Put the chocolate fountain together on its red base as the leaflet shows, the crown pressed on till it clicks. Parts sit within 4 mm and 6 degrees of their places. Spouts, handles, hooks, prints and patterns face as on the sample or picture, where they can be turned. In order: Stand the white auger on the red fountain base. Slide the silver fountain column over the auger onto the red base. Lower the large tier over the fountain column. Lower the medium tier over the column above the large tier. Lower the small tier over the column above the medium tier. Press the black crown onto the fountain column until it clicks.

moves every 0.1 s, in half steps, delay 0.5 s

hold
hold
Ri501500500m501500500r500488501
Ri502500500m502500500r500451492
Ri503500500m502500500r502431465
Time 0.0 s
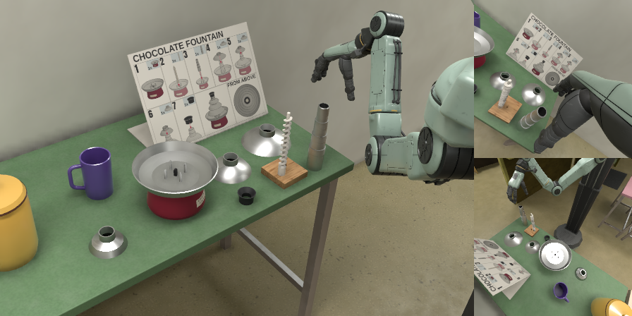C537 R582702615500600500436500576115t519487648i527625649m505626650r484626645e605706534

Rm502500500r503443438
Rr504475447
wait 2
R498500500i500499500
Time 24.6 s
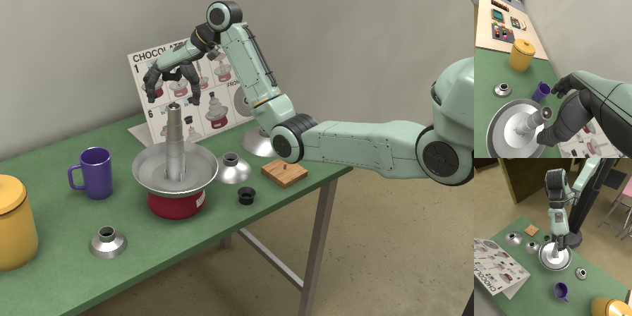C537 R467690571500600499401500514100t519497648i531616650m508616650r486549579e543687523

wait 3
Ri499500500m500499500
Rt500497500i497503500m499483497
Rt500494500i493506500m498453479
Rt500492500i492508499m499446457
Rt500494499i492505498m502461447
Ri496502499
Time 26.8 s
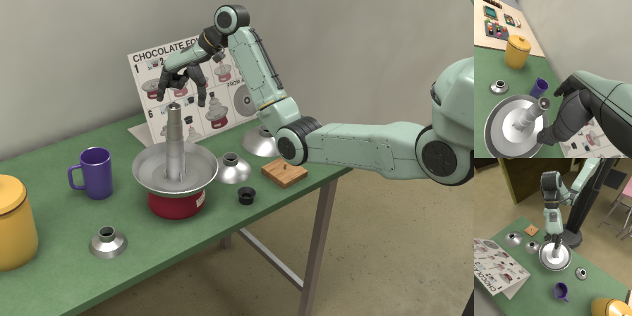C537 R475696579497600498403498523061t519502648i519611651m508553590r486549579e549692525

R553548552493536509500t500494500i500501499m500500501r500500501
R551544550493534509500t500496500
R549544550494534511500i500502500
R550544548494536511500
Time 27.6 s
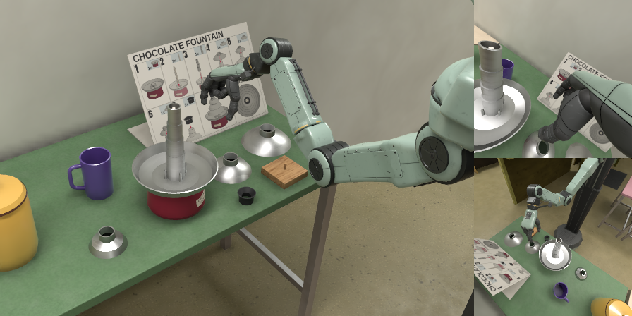C537 R500719606476597492432489572054t520506649i519607650m508553590r486549580e570708524

R548542547494534511500
R550544548492536511500
R552544548492536511500
R553544552495536509500
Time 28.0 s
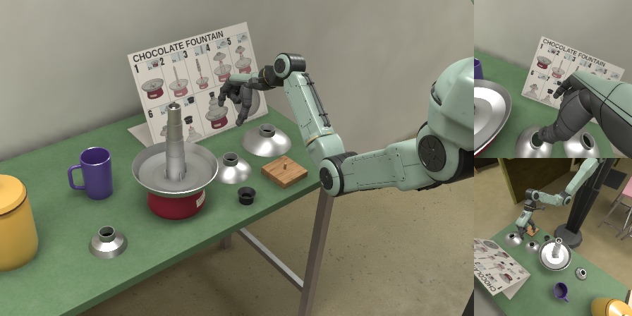C537 R509728616467594494452488587054t520506649i519607650m508553590r486549580e576713522

R555546554495536509500
R556548557494536511500
R562550562495536509500
R563550564495532509500
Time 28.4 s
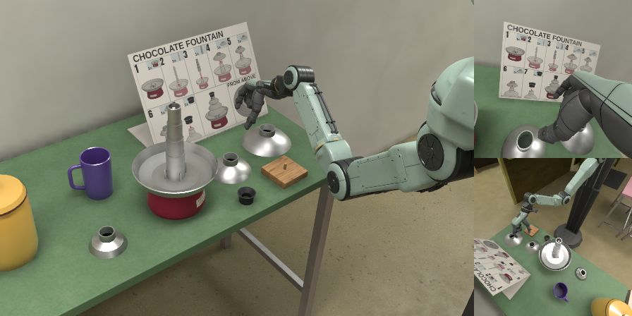C537 R521739628457590499481492598054t520506649i519607650m508553590r486549580e581715521

R562550562495528507500
R549544550497522506500
R534532533499516504500
R517518519
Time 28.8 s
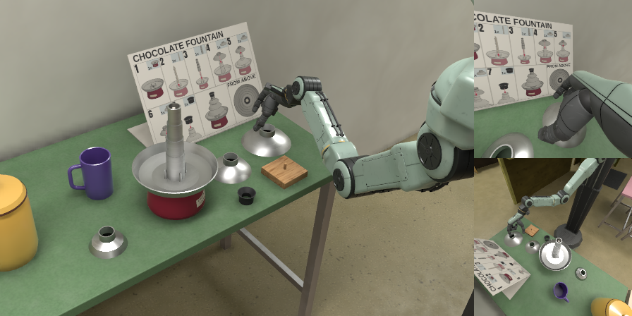C537 R532748640451587506506496600054t520506649i519607650m508553590r486549580e585714524

R505506507500504498500
hold
hold
R492510501t500501500
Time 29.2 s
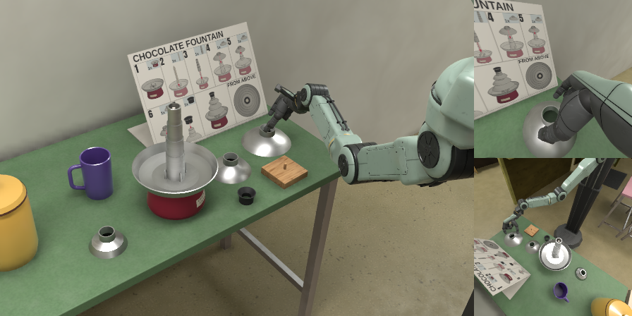C537 R543758652448585512522500597054t520506649i519607650m508553590r486549580e588708530

R486520502t500505500i500496500
R488530502t500508500i500493500
R494536501t500510500i500490500
R498530502t500511500i500490500
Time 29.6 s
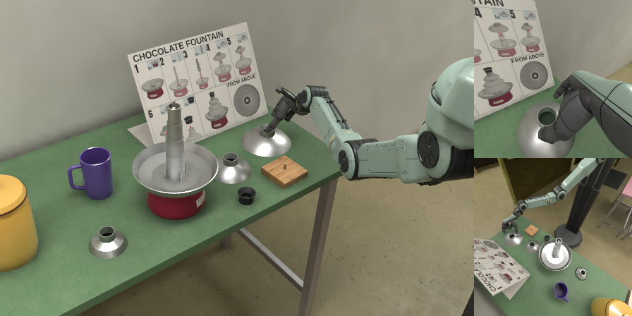C537 R543759653449585513524500597054t520506649i519607650m508553590r486549580e588707531

R500518500t500511500i500489500
R500508498t500509500i500489500
R500504498t500498500i500499500
R500502500t501512498i502485498m500500498r500500498
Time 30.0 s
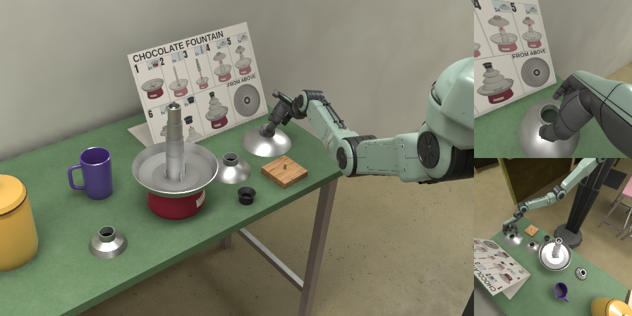C537 R541766653449585512524500597041t520515649i519597650m508553590r486549580e586705533

Rt502529493i504470492m500499496r500500496
Rt504540488i506461487
Rm500500496r500500496
Rt504542487i507459486m500500496r500500497
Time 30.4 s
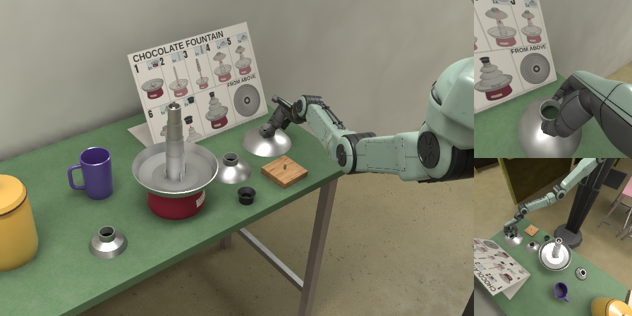C537 R541767653449585513524500597033t519520649i519592650m508552590r486549580e586704533

Ri506459486m500500496r500500497
Rm500500496r500501497
hold
R500490500t506541487m500500496r500501497
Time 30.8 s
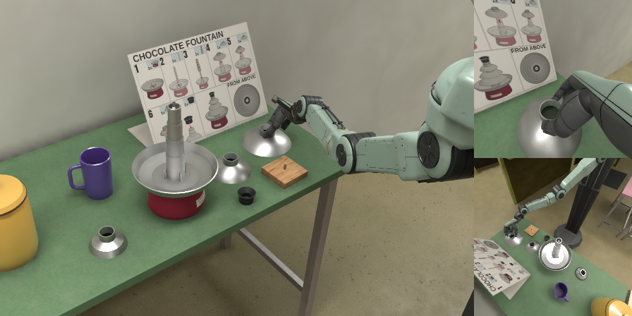C537 R541768653449585512524500597029t520522649i520589650m508552585r486549575e586704533

R500476500
R493454493502496500500t507541487m500501497r500501497
R483436479502492500500
R475426466500490500500
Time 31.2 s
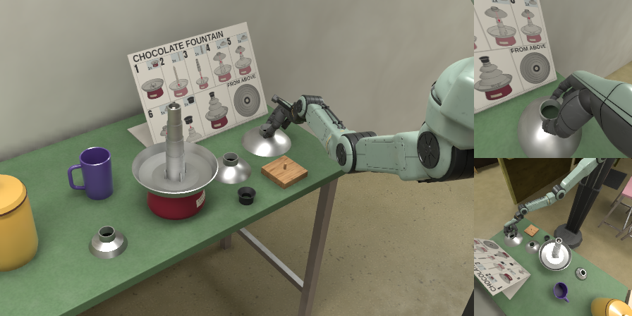C537 R541767653449585512524501597028t518523648i524589650m508552580r486550572e586703534

R466420457500486502500
R459416452500482502500t507542487m500501500r500501499
R455418449498478500500
R455420447498476500500
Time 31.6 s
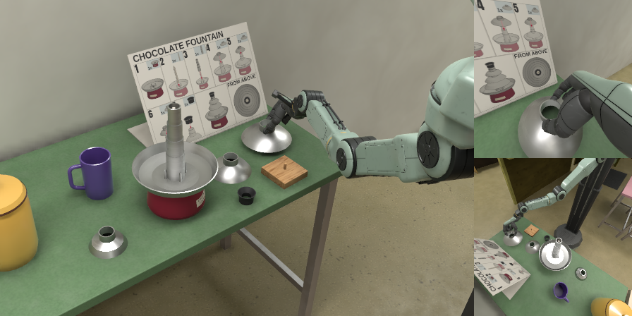C537 R540759651449585512521500598029t519523649i523589650m508553576r486551568e586708530

R455418447500476500500
R454418445500474502500
R454418445498474502500
R453418447498474500500
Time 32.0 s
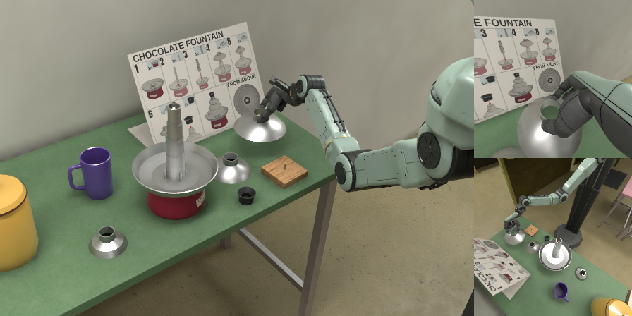C537 R530739639448585504507500600030t521523649i523589650m508554576r486552567e585712525

R453418447498472500500
R451420446498472502500
R451420446500474502500
R450422444500476500500t506542486
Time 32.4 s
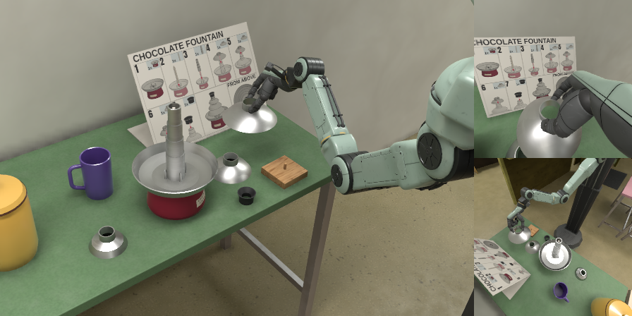C537 R520722626448585494489500599030t521523649i523589650m508554576r486552567e582712525

R448422444498476500500
R448424444498476502500
R446426442500478502500
R444430441500480500500
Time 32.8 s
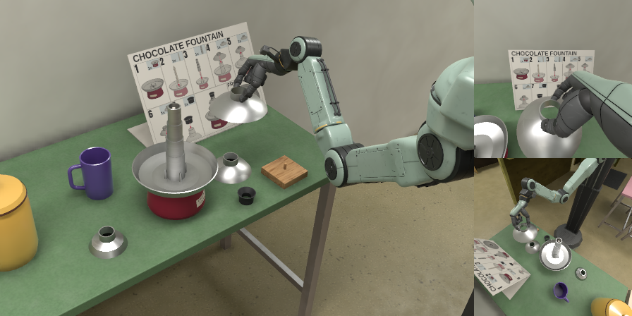C537 R511707615449585486472500596030t521523649i523589650m508554576r486552567e578708528

R440434441498480500500
R436440438498482500500
R433450436500484500500
R429462435500486502500
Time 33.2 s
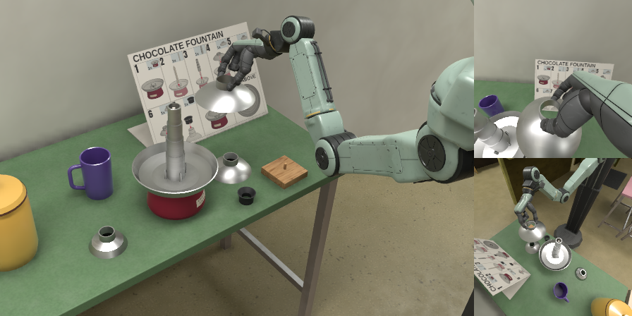C537 R500691602452585477456500590030t523523649i523589650m508554576r486552567e571701530

R423478434500486502500
R424498438500486500500
R438520453498490500500
R458536468498494502500
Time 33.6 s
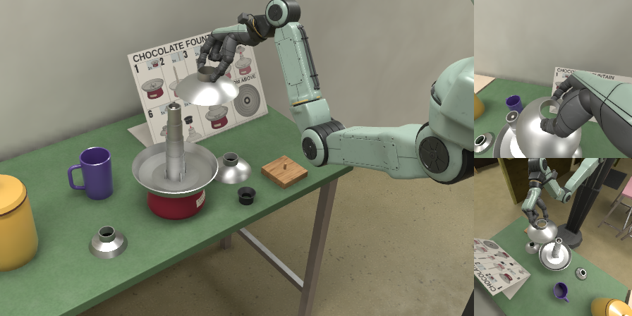C537 R486678587457585471444500583030t523523649i523589650m508554576r486552567e561694530

R482542485500496502500
R498534498
R504516501
hold
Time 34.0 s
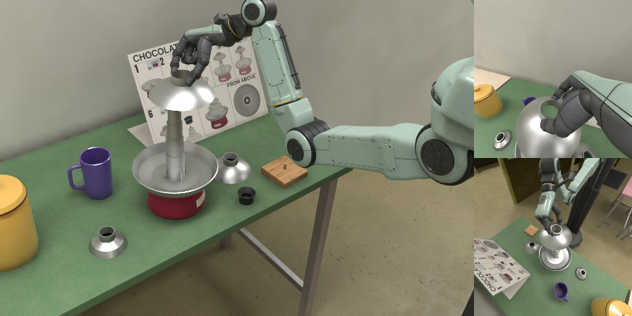C537 R469679573460585466436501577030t523523649i523589650m508554576r486552567e552693525

hold
hold
hold
hold
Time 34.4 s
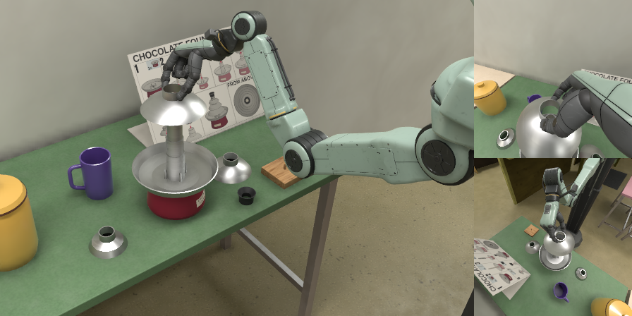C537 R468685572460585466435500576030t523523649i523589650m508554576r486552567e552698522

R502514500502500500500
R502530500504500501500
R502548498504500503500
R502560500
R502566500
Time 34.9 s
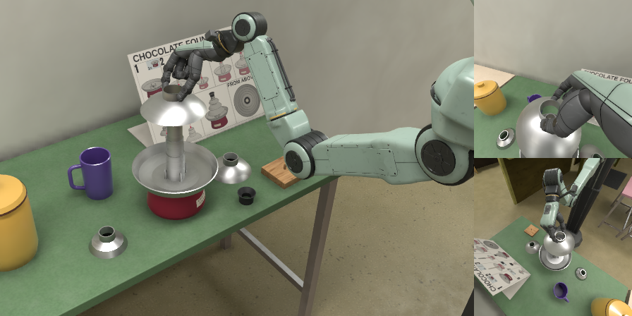C537 R468685572460585466435500576030t523523649i523589650m508554576r486552567e552698522

R500566500
R500568500
R500566498
R502552498
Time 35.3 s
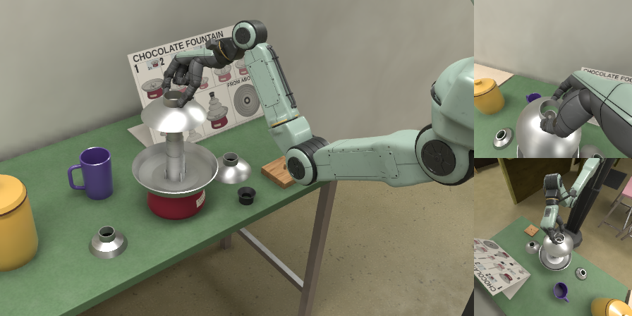C537 R468695572459585468435498576030t523523649i523589650m508554576r486552567e555704518

R502536500
R502518500
hold
hold
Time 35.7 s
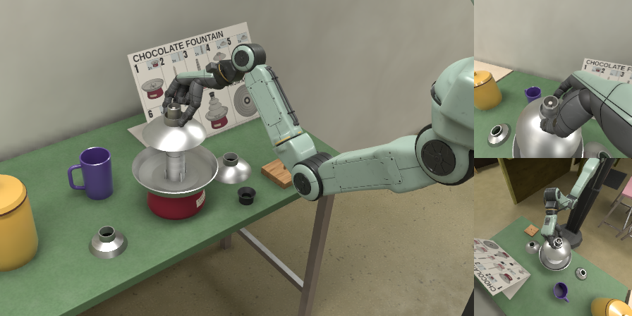C537 R468710572459585467435498576030t523523649i523589650m508554576r486552567e559711513

hold
R500498500
hold
R500500500
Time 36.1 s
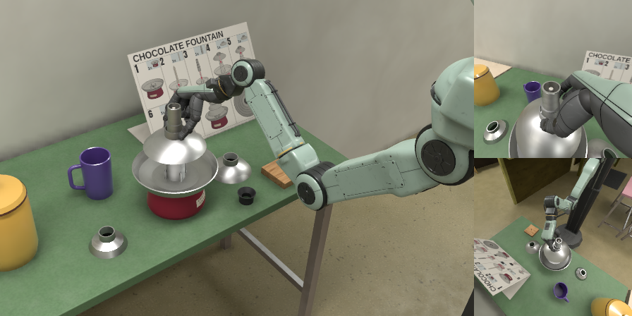C537 R468716572459585467435498576030t523523649i523589650m508554576r486552567e560714512

R500504500
R502508498
R502508498502500500500
R500508500
R500504500
hold
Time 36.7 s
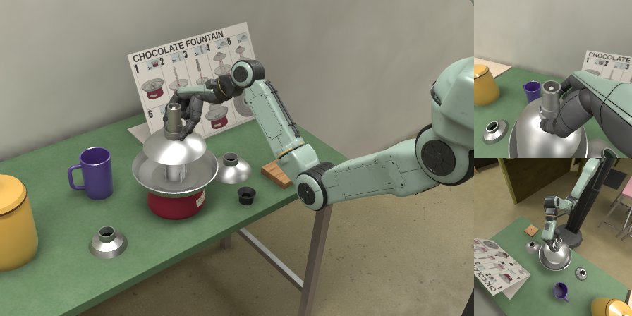C537 R468717572459585467435498576030t523523649i523589650m508554576r486552567e560714512

hold
R500514500
R500530500
R500542500
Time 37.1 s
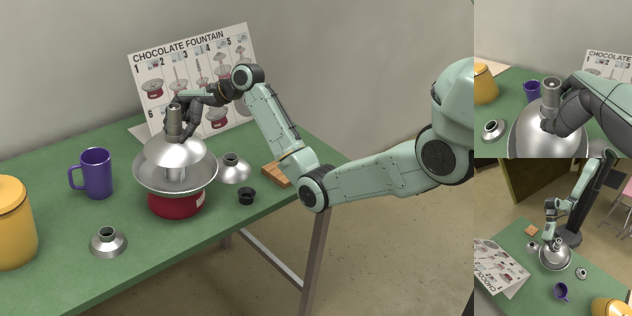C537 R468718572459585468435497576030t523523649i523589650m508554576r486552567e561715511

R502544500
R502534498
R500518498
R500506500
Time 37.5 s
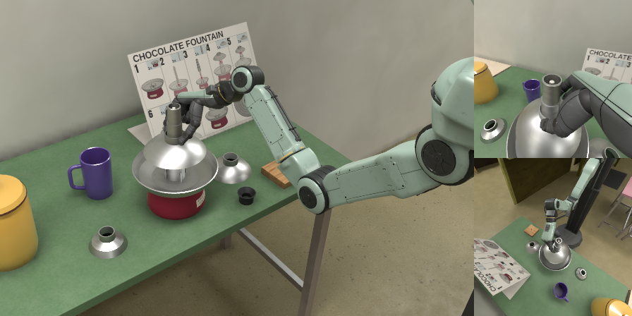C537 R468723572459585468435497576030t523523649i523589650m508554576r486552567e562716510

hold
Rt503541487
hold
R500502498t502532492i502468491
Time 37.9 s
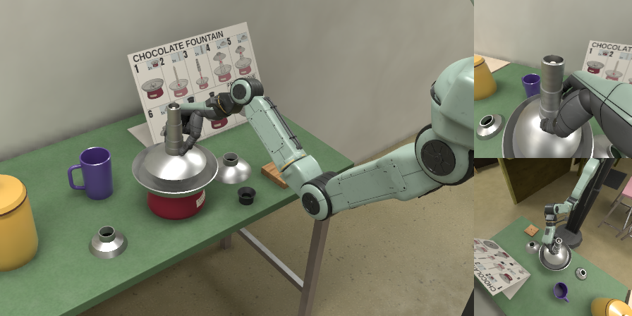C537 R468730572458585468435497576030t523523649i523589650m508554576r486552567e563718508

R500500498t501511498i500489498
Rt500499500i501500500
R500498500i501501500
R502496502
R505494505t501500500i500501500
R509492507t500498500i500502500
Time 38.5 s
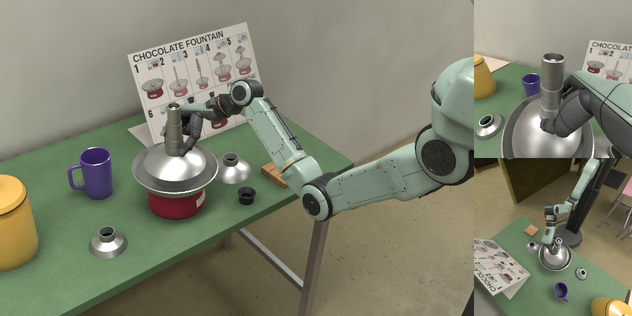C537 R468730572458585468435497576030t523522649i522589650m508554576r486552567e563718508

R511484508t499493499i499507500m500499504r500499504
R513478510t498491500i498510500m500500507r500497507
R531482523t497491500i498511500m500500507r500497508
R551494538498500498500t497493500i498508500m500500507r500499507
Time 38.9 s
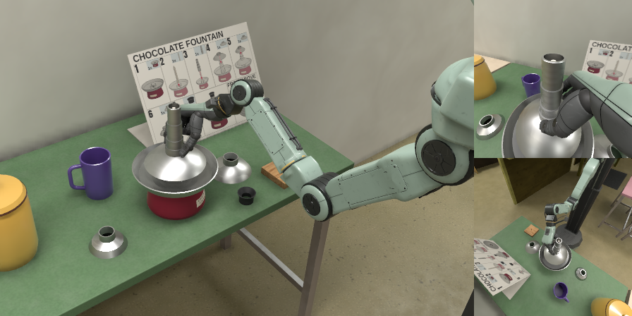C537 R468729572459585468435497576034t523520649i523592650m508554576r486552567e563718508

R565512552t498497500i499503500m500499506r500500505
R568530560i499500500r500500503
R566546562500498498500i499498500m500500502
R560554559m500500501r500500501
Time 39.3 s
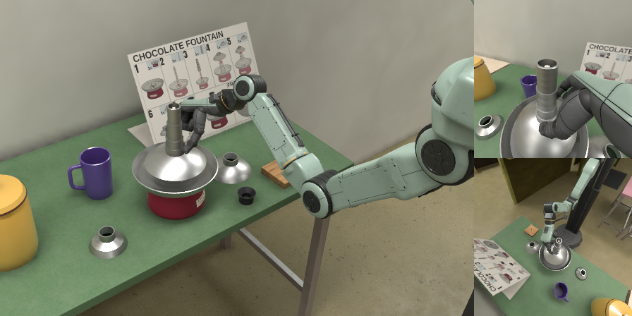C537 R473725576459585468435497576048t522511649i521602650m508553583r486549574e564717510

R556558557500500498500m500500501
R556560559500502498500
R556562559500502498500
R554562558
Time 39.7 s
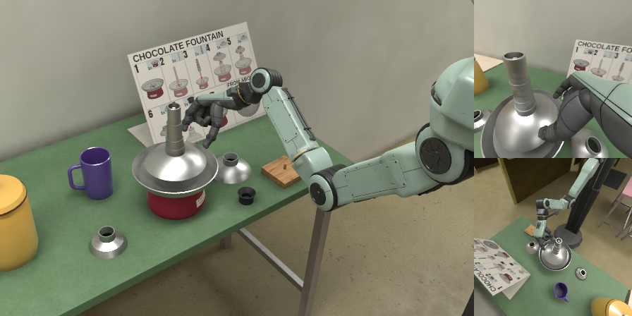C537 R485730587459585468435498576052t520508649i520605650m508553588r486549579e571716516

R551560554500502498500
R547556549
R535548535502502498500
R521534521
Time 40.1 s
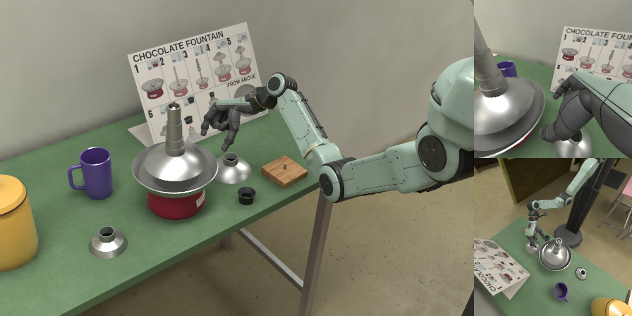C537 R498743600461586467435499576051t520508649i519604650m508553589r486549579e577713522

R509518509
hold
R500500500500500498500
hold
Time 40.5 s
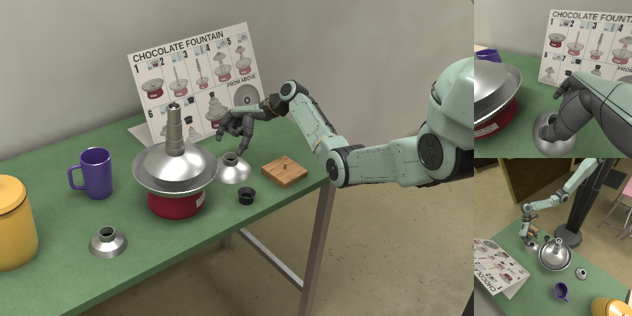C537 R509756612461586467435500576051t520508649i519604650m508553589r486549579e581707529

hold
hold
R493508495t500503500i500499500
R489518490t500507500i500495500
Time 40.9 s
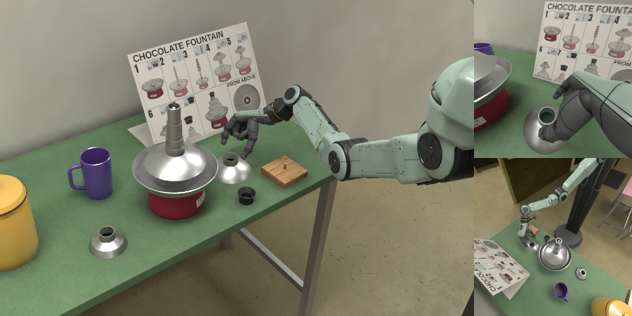C537 R511760614461586468435500576051t520508649i519604650m508553589r486549579e581706530

R491530491t500510500i500492500
R495538495t500511500i500490500
R498532498t500510500i500490500
R500520500t500510500i500490500
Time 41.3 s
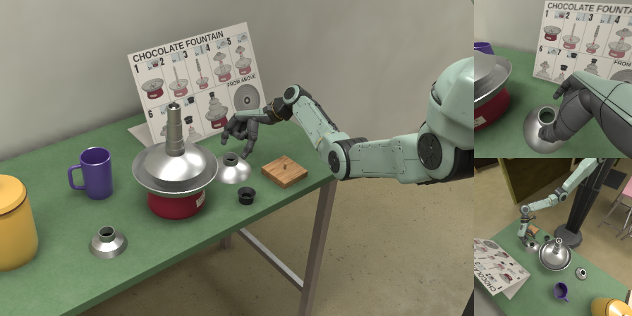C537 R510760613462587467435500576050t520509649i519604650m508553589r486549579e581706530

Rt500509500i501489500
Rt500498500i500497500
Rt501512497i502484496m500500498r500500498
Rt503529492i505469491m500500496r500500496
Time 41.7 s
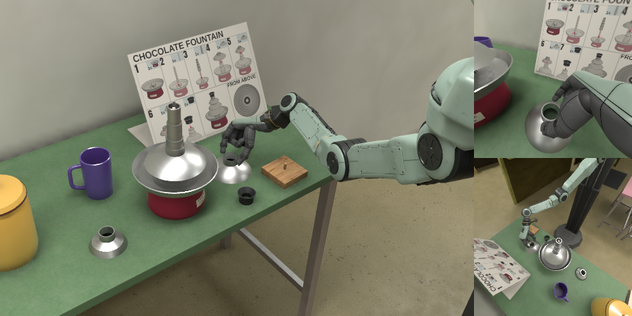C537 R509768612462586467435500576030t520523649i519591650m508553589r486549579e580706530

R500500500t504541486i507461485
Ri506462486m500500496r500500497
Rt504541486i502459484m500500496r500500497
Rm500500496r500500497
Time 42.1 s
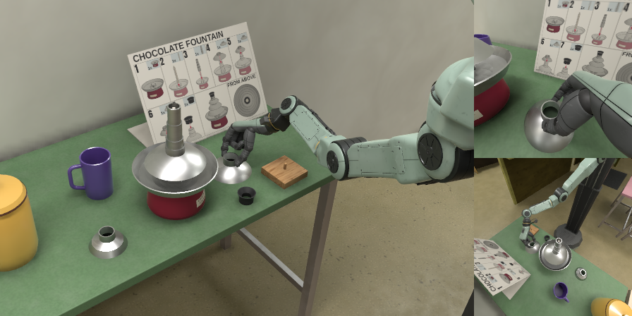C537 R509768612462587467435500576027t520524649i520587650m508552589r486549579e580706530

Rt507540486i505459485m500500496r500501497
Rt507541486m500500496r500501497
R500496500
R500484500m500501497r500501497
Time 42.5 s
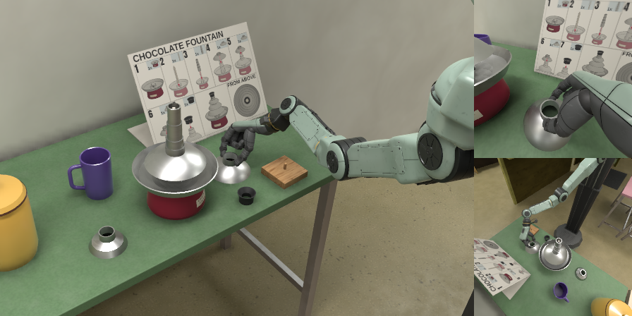C537 R509769612462587467435501576024t518526648i521586650m508553583r486549574e580706530

R500466500
R498438498
R496416497t508540486m500501499r500501499
R495402495
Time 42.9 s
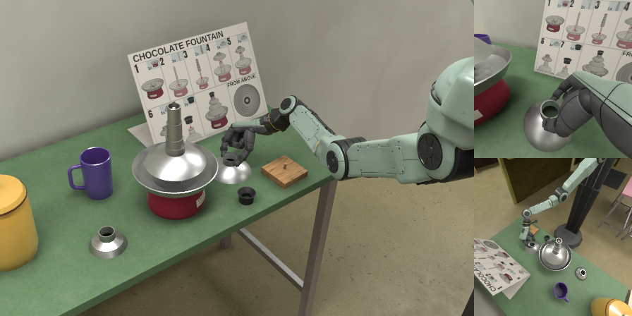C537 R509768612462587467435501576024t519526648i525587651m508553578r486550570e580706530

R491396493
R489396490
R485396490498502500500t509540486
R484398488
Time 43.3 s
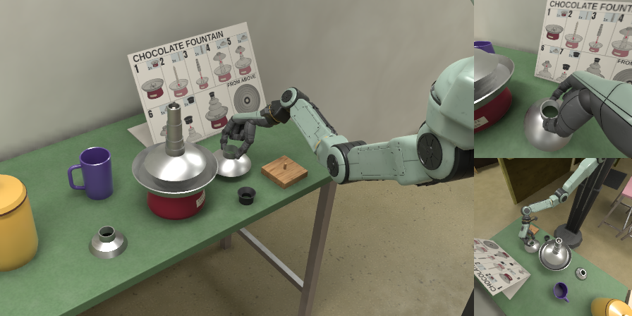C537 R509756612462587468436500577025t519526648i525586651m508554576r486551568e580708528

R482398483
R479400481
R475400478
R472404474
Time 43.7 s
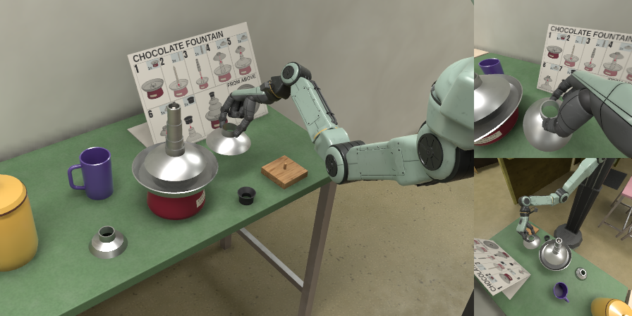C537 R506730610462587468437500577025t521526648i525586651m508555576r486552568e578707529

R468404471
R463410464
R459414460
R452420455498498500500
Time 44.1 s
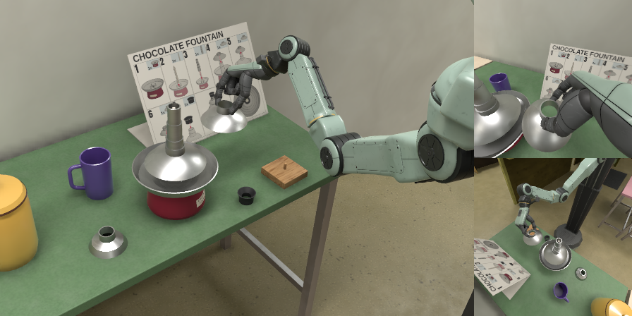C537 R501708605462587468437501577025t523526648i525586651m508555576r486552568e574702531

R447428450
R440440443
R435454436
R431474431500498500500
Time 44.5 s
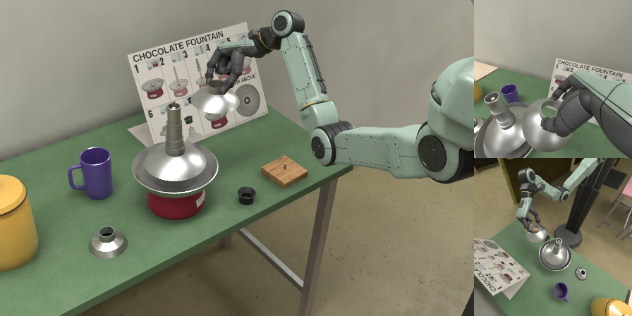C537 R494691598462587468437501577025t523526648i525586651m508555576r486552568e567695533

R433494432
R446516444t507541486i502459484
R461532462
R483538481498500500500i505460485
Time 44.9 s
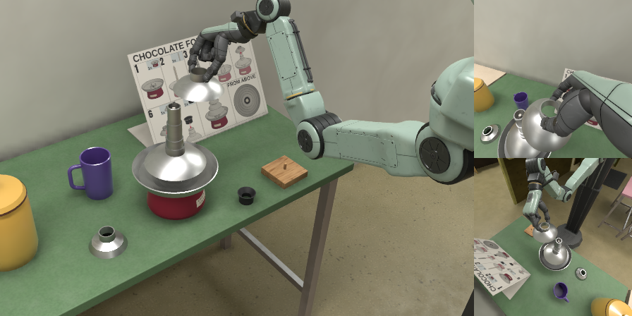C537 R481678585462587467436501577025t523526648i525586651m508555576r486552568e557690531

R497536493t500541486i507461486
R502520500
R502508500
Rt498540486
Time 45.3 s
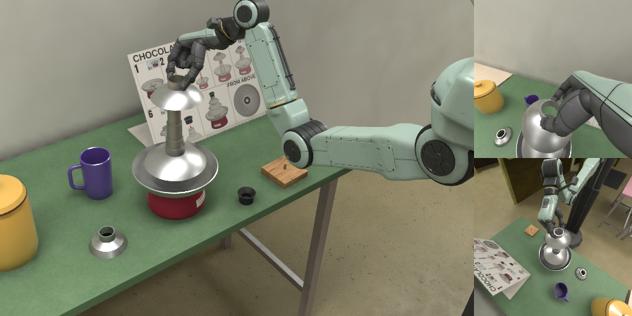C537 R468682572463587467436502576025t529526649i519586650m508555576r486552568e550694524

R500498500
hold
hold
R502498500506500501500t499540486i507460485
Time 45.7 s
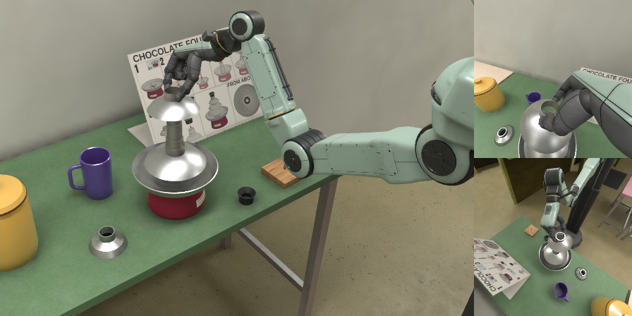C537 R468686572463587466436502577025t528526649i519586650m508555576r486552568e551697522

R502498500510500501500
R502500500512500504500
R502500502510500503500
R502502500506500501500i503458484
